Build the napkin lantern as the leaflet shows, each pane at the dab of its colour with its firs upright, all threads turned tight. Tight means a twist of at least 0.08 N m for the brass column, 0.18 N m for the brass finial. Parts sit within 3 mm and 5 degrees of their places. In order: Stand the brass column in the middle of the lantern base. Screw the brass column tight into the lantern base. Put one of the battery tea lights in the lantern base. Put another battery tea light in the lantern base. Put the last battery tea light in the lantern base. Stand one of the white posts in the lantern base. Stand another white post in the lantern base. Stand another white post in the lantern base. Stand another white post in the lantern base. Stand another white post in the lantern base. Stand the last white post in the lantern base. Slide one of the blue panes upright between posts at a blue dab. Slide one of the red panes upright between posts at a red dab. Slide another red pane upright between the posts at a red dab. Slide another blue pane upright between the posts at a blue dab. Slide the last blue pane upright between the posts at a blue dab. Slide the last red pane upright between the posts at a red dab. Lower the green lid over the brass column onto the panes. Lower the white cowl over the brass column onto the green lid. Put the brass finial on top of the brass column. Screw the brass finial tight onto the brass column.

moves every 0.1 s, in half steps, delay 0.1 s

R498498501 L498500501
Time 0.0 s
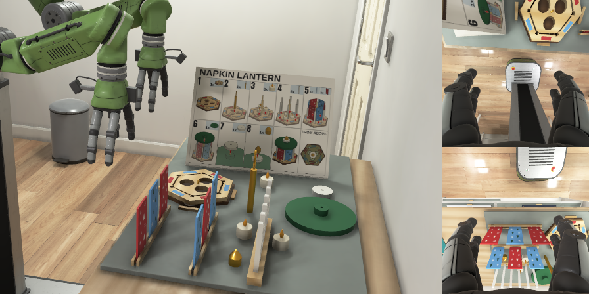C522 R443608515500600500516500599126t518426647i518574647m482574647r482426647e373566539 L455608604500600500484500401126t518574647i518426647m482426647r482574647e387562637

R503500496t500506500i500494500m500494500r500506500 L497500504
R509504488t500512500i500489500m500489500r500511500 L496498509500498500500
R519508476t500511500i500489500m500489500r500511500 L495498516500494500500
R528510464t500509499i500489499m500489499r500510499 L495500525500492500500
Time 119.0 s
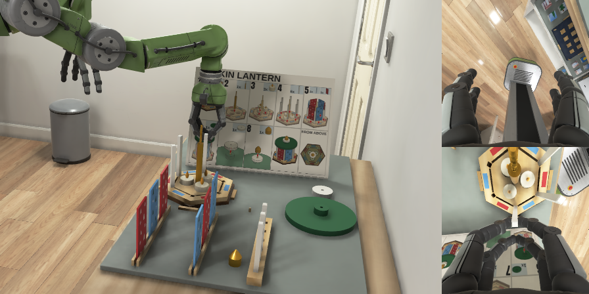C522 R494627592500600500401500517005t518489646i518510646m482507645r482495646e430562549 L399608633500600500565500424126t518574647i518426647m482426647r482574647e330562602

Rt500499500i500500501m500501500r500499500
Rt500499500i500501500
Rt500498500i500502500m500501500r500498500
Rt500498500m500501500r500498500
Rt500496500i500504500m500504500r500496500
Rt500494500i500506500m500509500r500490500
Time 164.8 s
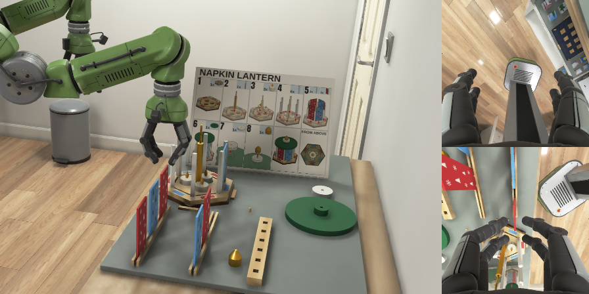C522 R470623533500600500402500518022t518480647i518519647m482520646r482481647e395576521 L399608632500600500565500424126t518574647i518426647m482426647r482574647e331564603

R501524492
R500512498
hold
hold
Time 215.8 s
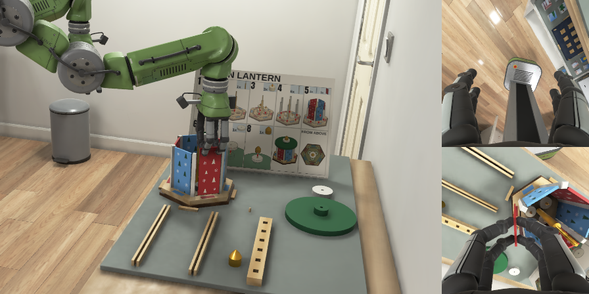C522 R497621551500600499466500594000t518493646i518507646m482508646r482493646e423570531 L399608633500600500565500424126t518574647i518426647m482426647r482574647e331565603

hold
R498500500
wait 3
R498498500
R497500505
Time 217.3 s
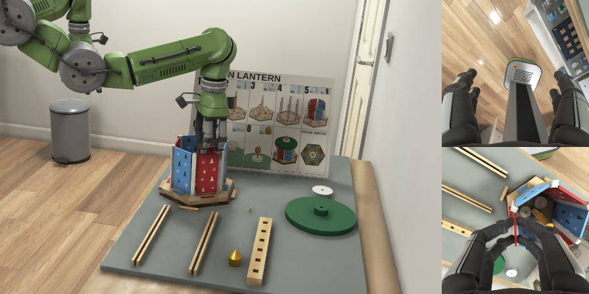C522 R496623556499600499467500594000t518493646i518507646m482508646r482493646e424570532 L399608633500600500565500424126t518574647i518426647m482426647r482574647e331565603

R498508498
R499508496
R499508494
R499508496
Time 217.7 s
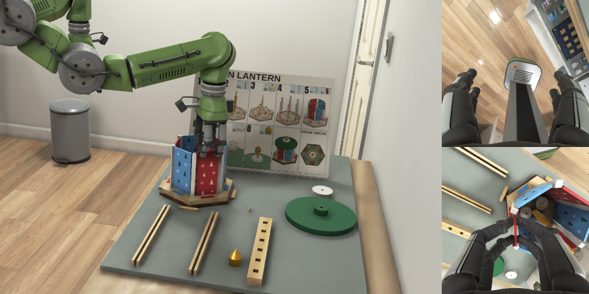C522 R496625555499600499467500594000t518493646i518507646m482508646r482493646e423571532 L399608633500600500565500424126t518574647i518426647m482426647r482574647e331565603

R500506498
hold
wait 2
Rt500495499i500503500m500503500r500497500
hold
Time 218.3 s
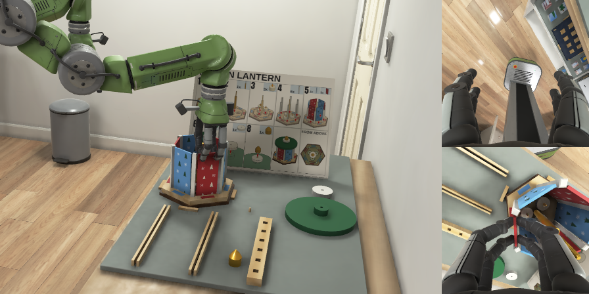C522 R496626555499600499467500594000t518493646i518507646m482508646r482493646e423571532 L399608633500600500565500424126t518574647i518426647m482426647r482574647e331565603

Rt500495499m500503500r500497500
Rt500495499i500504500m500504500r500496500
Rt500492501
Ri500504500m500504500r500496500
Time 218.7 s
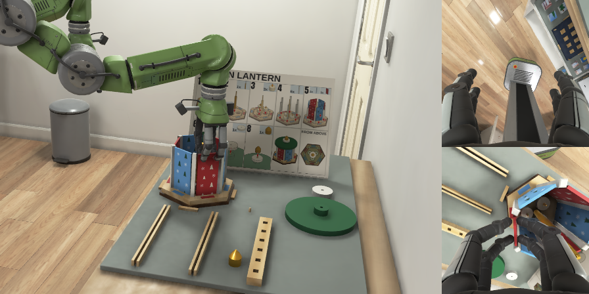C522 R496626555499600499467500594009t518486645i518511646m482512646r482489646e423571532 L399608633500600500565500424126t518574647i518426647m482426647r482574647e331565603

Ri500504500m500505500r500496500
Rt500499501i500504500m500505500r500495500
Ri500505500m500505500r500495500
Ri500505500
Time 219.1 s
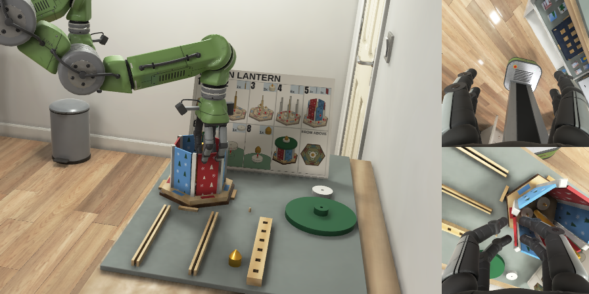C522 R496626555499600499467500594019t518480646i518515646m482517646r482484646e423571532 L399608633500600500565500424126t518574647i518426647m482426647r482574647e331565603

hold
hold
R496484501t500497500i500504500m500503500r500496500
R498468500502498498500t500493500i500508500m500508500r500492500
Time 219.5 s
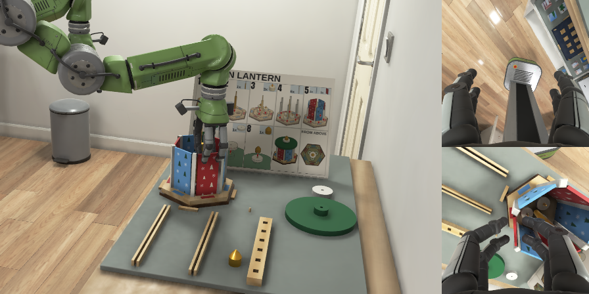C522 R496626555499600499467500594023t518480647i518519646m482519646r482481646e423571532 L399608633500600500565500424126t518574647i518426647m482426647r482574647e331565603

R511454492t500493500i500507500
R527450483500496500500
R548462471
R562484462500500500500
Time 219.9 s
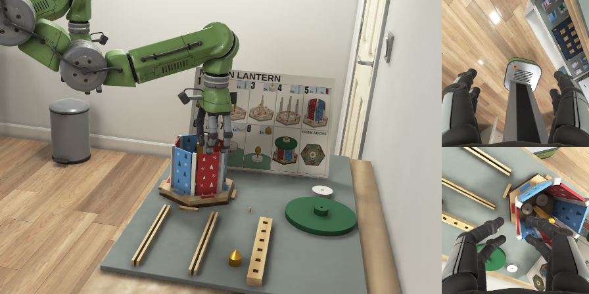C522 R500617553500600500465500594037t518473647i518527646m482527646r482474646e428566531 L399608633500600500565500424126t518574647i518426647m482426647r482574647e331565603

R570502457500502500500
R566512458
R545510470500502498500
R522506484
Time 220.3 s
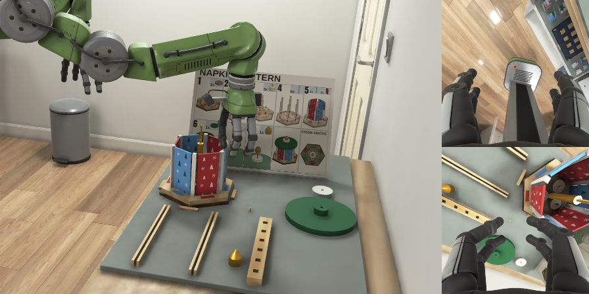C522 R513617545499600500466500594038t518473647i518527646m482527646r482473646e438562530 L399608633500600500565500424126t518574647i518426647m482426647r482574647e331565603

R505502495500502498500
R500498498
hold
hold
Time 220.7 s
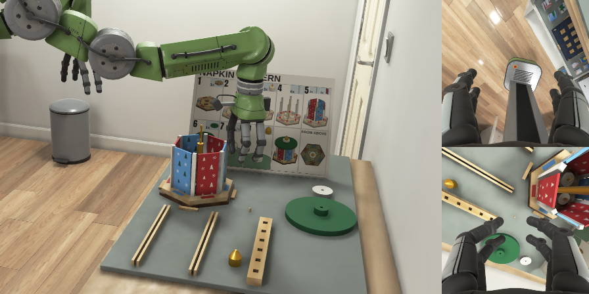C522 R516618543500600500467500594038t518473647i518527646m482527646r482473646e441561529 L399608632500600500565500424126t518574647i518426647m482426647r482574647e330565603

R498500500
hold
hold
R498498500
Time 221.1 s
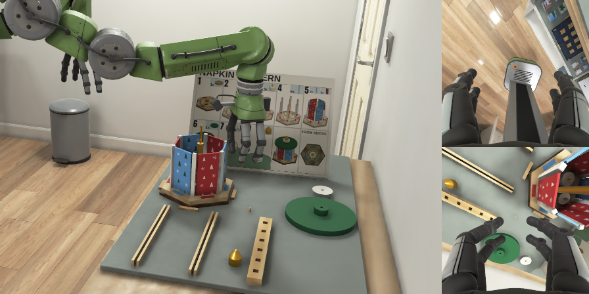C522 R517619543500600500467500594038t518473647i518527646m482527646r482473646e440561529 L399608632500600500565500424126t518574647i518426647m482426647r482574647e331565603

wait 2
R496500501 B503499500
B511496500
B523491500
R506502501 B534487500
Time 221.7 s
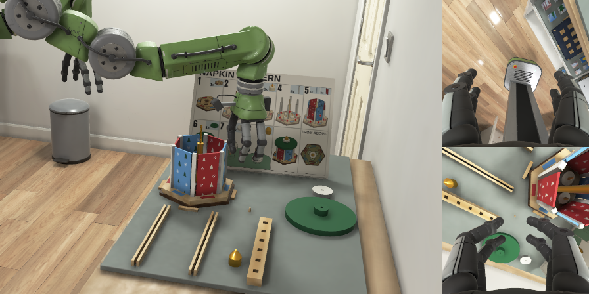C522 R518618543500600500467500594038t518473647i518527646m482527646r482473646e445561530 L401607633500600500565500424126t518574647i518426647m482426647r482574647e336565604

B542484500
B547482501
B549481501
B546483500
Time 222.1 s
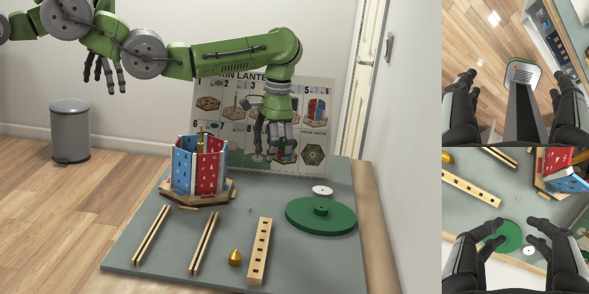C522 R540619547500600500467500594038t518473647i518527646m482527646r482473646e466561533 L422608636500600500565500424126t518574647i518426647m482426647r482574647e356565607

B539485500
B530488500
B520492500
hold
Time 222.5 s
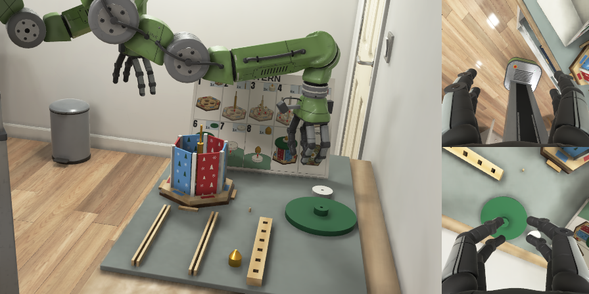C522 R557619549500600500467500594038t518473647i518527646m482527646r482473646e480561535 L439608638500600500565500424126t518574647i518426647m482426647r482574647e370565608

hold
hold
hold
hold
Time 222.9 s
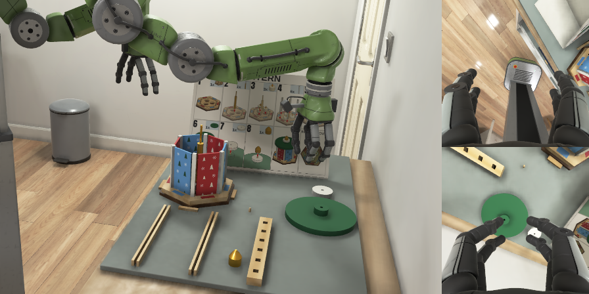C522 R556618549500600500467500594038t518473647i518527646m482527646r482473646e481561535 L438607638500600500565500424126t518574647i518426647m482426647r482574647e370565608

hold
hold
hold
hold
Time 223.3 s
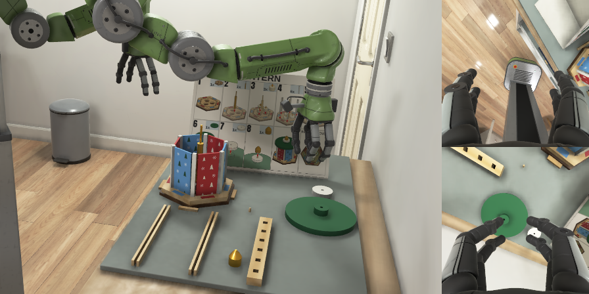C522 R557619549500600500467500594038t518473647i518527646m482527646r482473646e481561535 L440608639500600500565500424126t518574647i518426647m482426647r482574647e371565609

hold
hold
R498506500e502506502 L498508500e504508501
R500522502e502522502 L500524502e504524501
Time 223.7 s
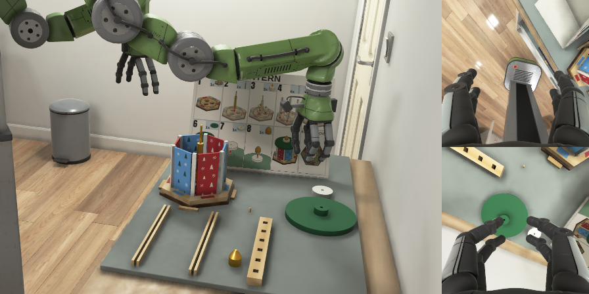C522 R557619549500600500467500594038t518473647i518527646m482527646r482473646e481561535 L439608638500600500565500424126t518574647i518426647m482426647r482574647e371565609

R500538500e502536502 L500538500e502538502
R498548500e500544500 L500548500e500546500
R498552500e500546500 L498552500e500550500
R496548501e500546500 L496548499e500548500
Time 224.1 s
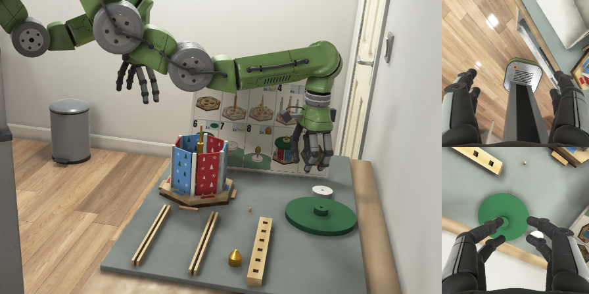C522 R557628549500600500467500594038t518473647i518527646m482527646r482473646e481570535 L440617638500600500565500424126t518574647i518426647m482426647r482574647e371575609

R496544501e502544500 L496544501e500546500
R496542499e502544500 L498542500e502544502
R498540498e502544500 L498542500e502544502
R498536500e502542500 L498538500e502542502
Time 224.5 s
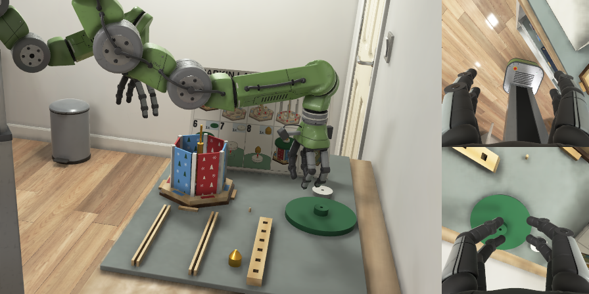C522 R557638549500600500467500594038t518473647i518527646m482527646r482473646e481580535 L439627638500600500565500424126t518574647i518426647m482426647r482574647e371585609

R498528500e502538502 L498528500e502536502
R498512500e502522502 L498514500
L498504498
hold
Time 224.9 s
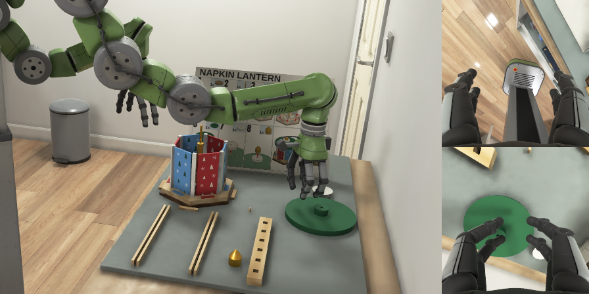C522 R557643549500600500467500594038t518473647i518527646m482527646r482473646e481585535 L440632639500600500565500424126t518574647i518426647m482426647r482574647e371590609

hold
L498500500
hold
R505496495
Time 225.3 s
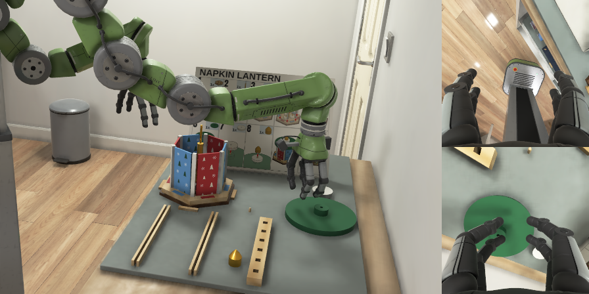C522 R557643549500600500467500594038t518473647i518527646m482527646r482473646e481585535 L439632638500600500565500424126t518574647i518426647m482426647r482574647e371590609

R512492490
R527490481
R540492473
R541500470
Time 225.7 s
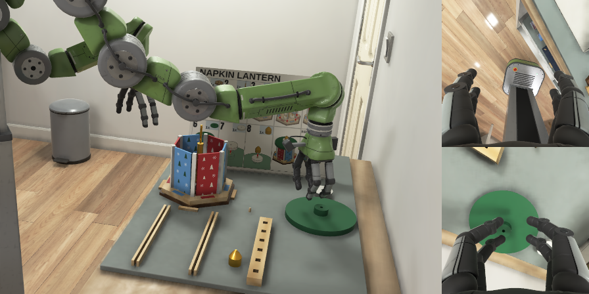C522 R563642545500600500467500594038t518473647i518527646m482527646r482473646e487581534 L439632638500600500565500424126t518574647i518426647m482426647r482574647e371590609

R534514474
R520520484
R503522495
R496514501
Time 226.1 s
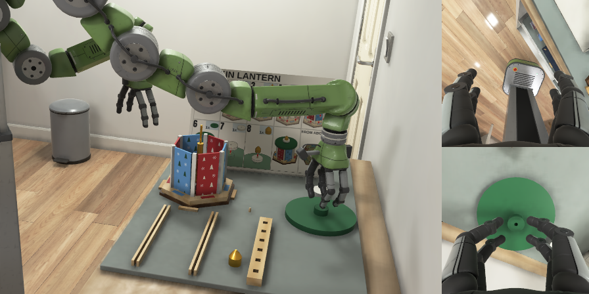C522 R568646541499600500467500594038t518473647i518527646m482527646r482473646e492577533 L440632638500600500565500424126t518574647i518426647m482426647r482574647e371590609

hold
hold
hold
hold
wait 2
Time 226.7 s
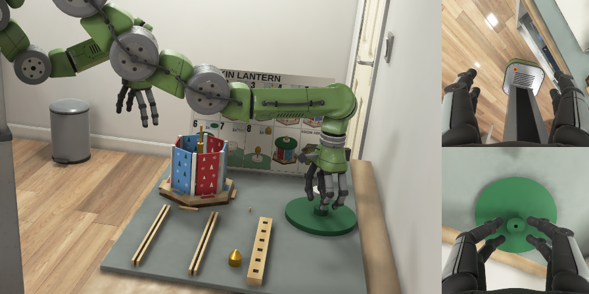C522 R568647542500600500467500594038t518473647i518527646m482527646r482473646e491578533 L440632638500600500565500424126t518574647i518426647m482426647r482574647e371590609

R498496500
hold
hold
hold
R496508499t500504500i500496500m500497500r500504500
